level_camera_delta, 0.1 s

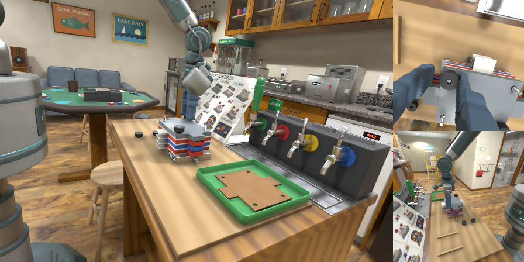R -5 176 711, 0 100 0, 39 0 -92, 41. Camera 295, 3 30 95, 99 -10 0

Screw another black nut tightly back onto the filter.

R500500500500499500500
